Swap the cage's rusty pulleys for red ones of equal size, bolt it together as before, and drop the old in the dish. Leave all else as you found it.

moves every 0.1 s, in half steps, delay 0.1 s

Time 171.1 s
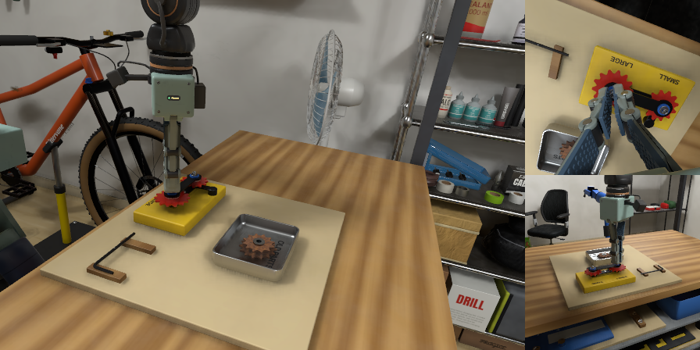C525 R468572396499600500494500600006e392459409

R502502500500618498500
R502502500500618500500
R502502498500618500500
R502502498500618498500
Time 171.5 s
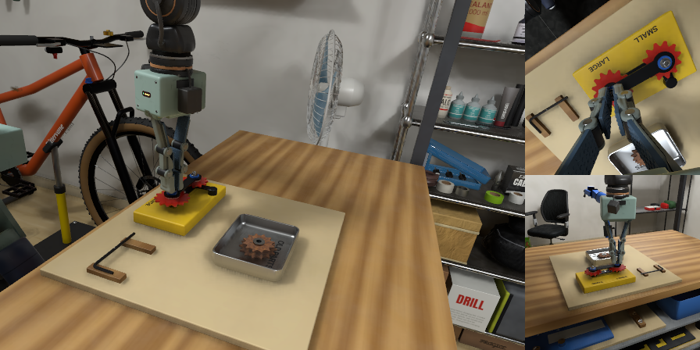C525 R468572396500600500575500566006e393460414

R500502498500618500500
R500502498500618500500
R500502498498616500500
R500502498498616500500e506508535
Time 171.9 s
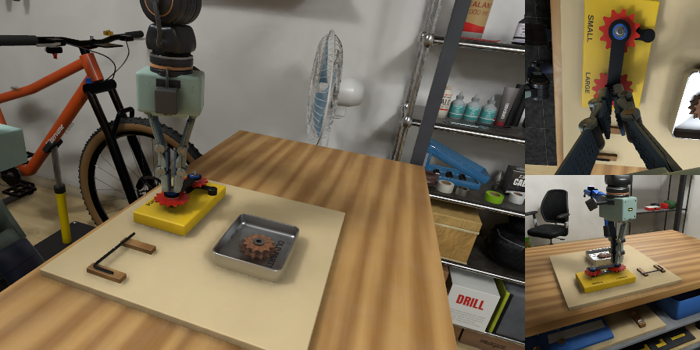C525 R468572396500600500600500493006e394460418

R500502498500618500500
R500502498500618500500
R500502500500616500500
R500502500498612500500
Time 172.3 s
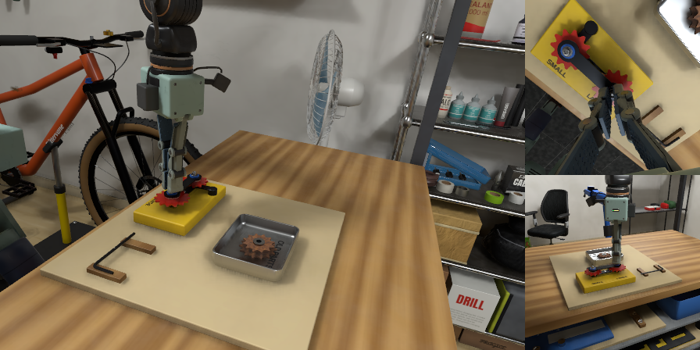C525 R468572396500600500557501418006e395462424

R500502500498592500500
R500502500500566500500
R500502500500536500500
hold
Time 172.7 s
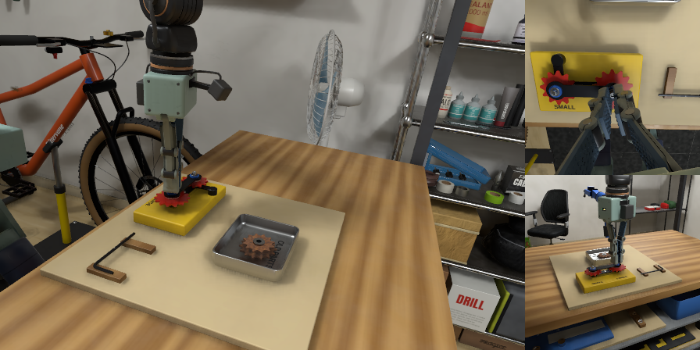C525 R468572396500600500491500400006e397464430

hold
R500500500500474500510
R500498500500446500507
R500500500500416500500
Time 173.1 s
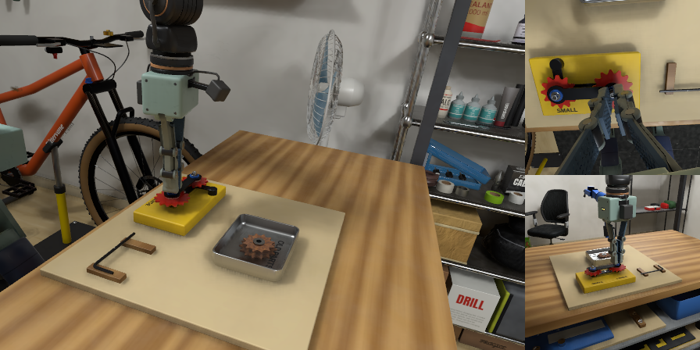C525 R468572396500600500493500400008e397464430

R500500500500392500500
R500498500500384500500
R500498500500382500500
R500500500500382500500
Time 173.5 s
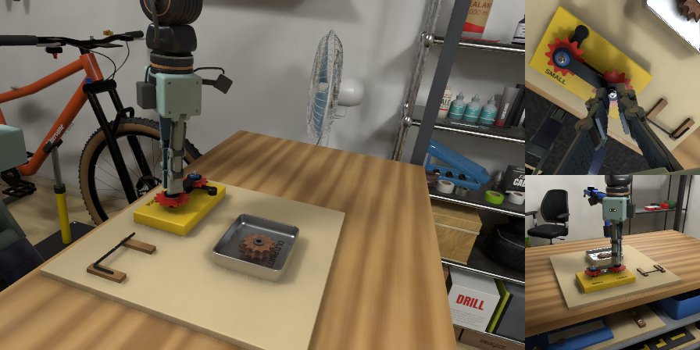C525 R468572396500600500563500422013e395462424

R500500500500382500500
R500500500500382500500
R500500500500384500500
R500500500500384500500
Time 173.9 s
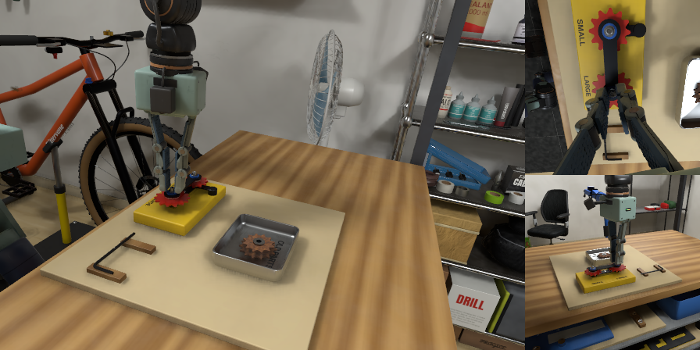C525 R468572396500600500600500501013e394460417

R500500500500384502500
R500500500500382502500
R500500500500382500500
R500500500500382500500
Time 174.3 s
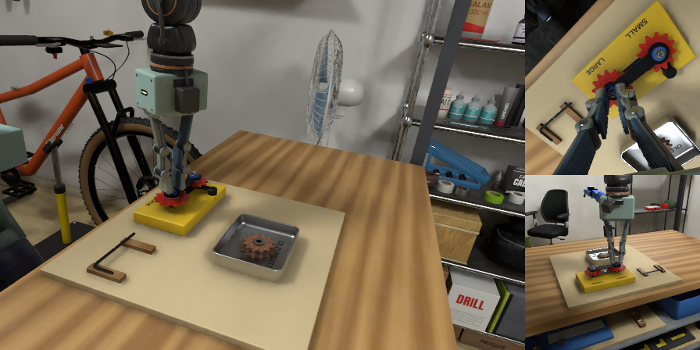C525 R468572396500600500563500578013e393459412

R498500500500384500500
R500500500500382500500
R500500500500382500500e500500484
R500500500500382502500
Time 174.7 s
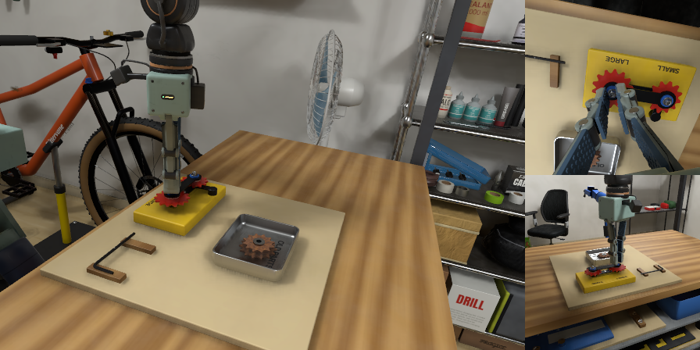C525 R468571396500600500467500594013e392459406

R500500500500382502500
R500500498500382500500
R500500500500384500500
R500500500500384500500
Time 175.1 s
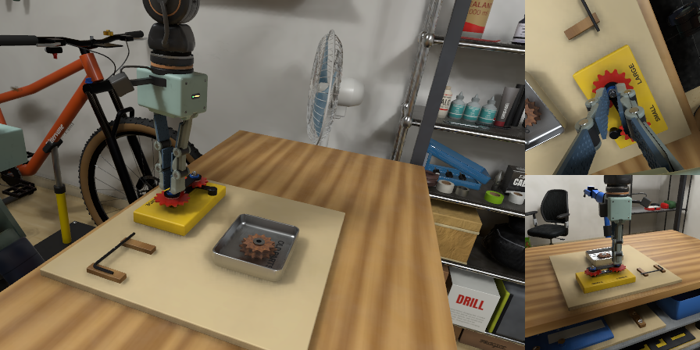C525 R468571396500600500410500543013e391459402

R500500500500382500500
R500502500500384500500
R500502500500382500500
R500502500500382500500
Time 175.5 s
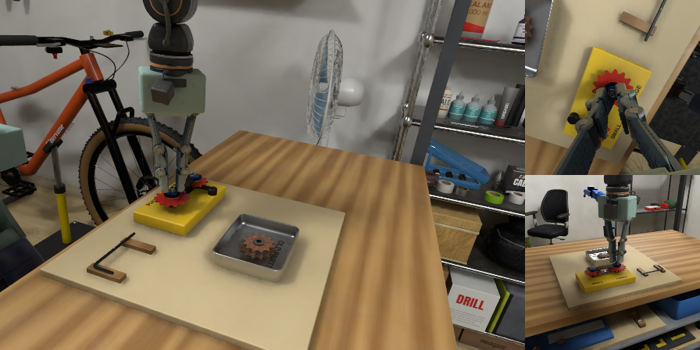C525 R468572396500600500415500447013e391460396

R500500500500386500500
R500502500500408500500
R500502500500434500487
R498502500500464500500
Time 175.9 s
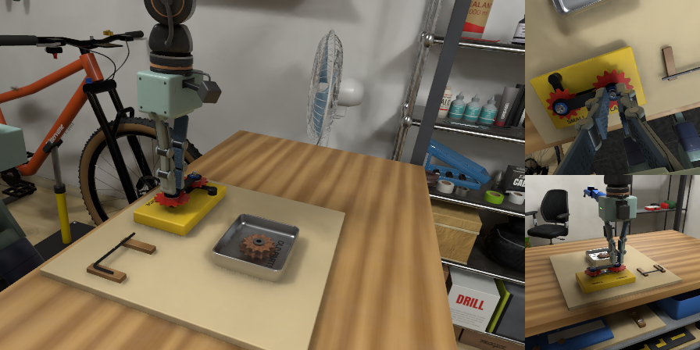C525 R468572396500600500475500403013e390461391

R500500500500490500500
R500502500500522502500
R500502500500552500500
R500502500500584500500
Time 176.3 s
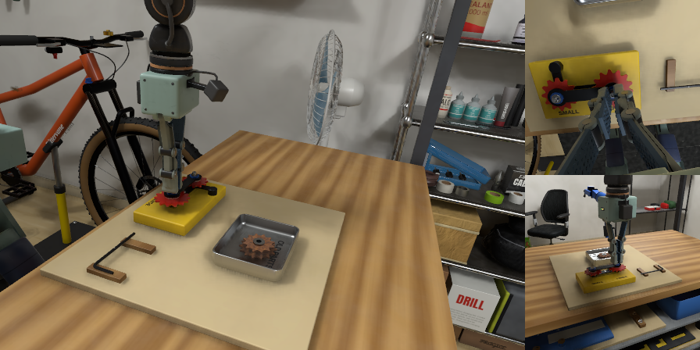C525 R468572396500600500474500404006e390461392

R500502500500608500500
R500502500500616500500
R500502500500618500500
R500502500500618500500
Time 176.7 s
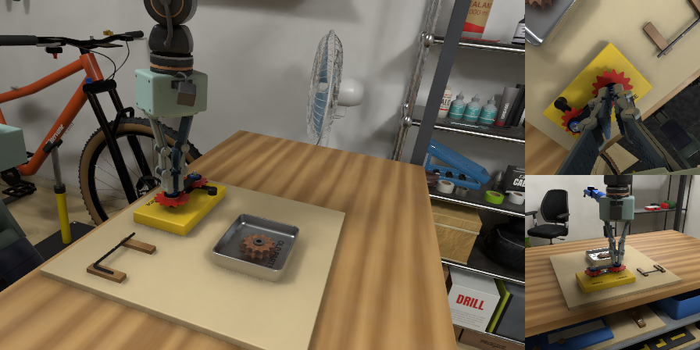C525 R468572396500600500418500442006e391460396

R500502500500620500500
R500502500500618500500
R500502500500616500500
R500502500498618500500e503498532
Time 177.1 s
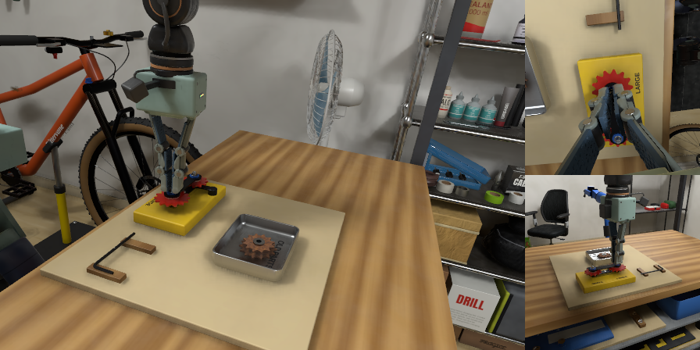C525 R468572396500600500404500528006e391459401

R500502500498618500500
R500502500500618500500
R500502500500618498500
R500502500500618500500
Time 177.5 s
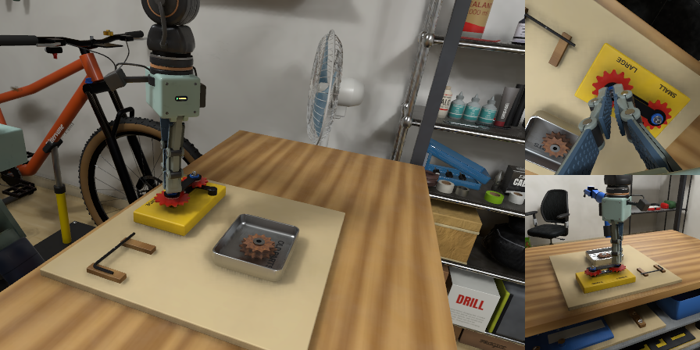C525 R468572396500600500473500596006e392459408

R502502500500618500500
R502502500500618500500
R500502500500618500500
R500502500500616500500
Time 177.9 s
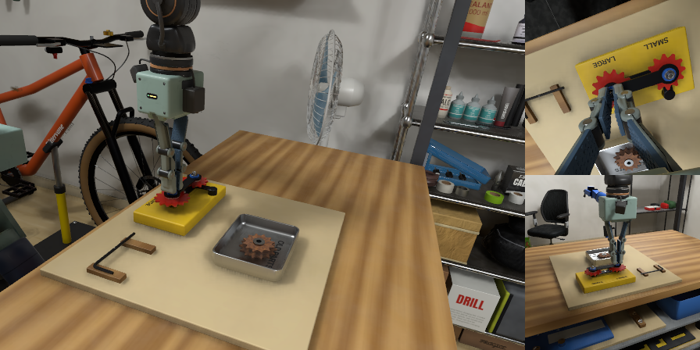C525 R468572396500600500549500587006e393459411

R500502500500618500500
R500502500500618500500
R500502500500616500500
R500502500500618500500
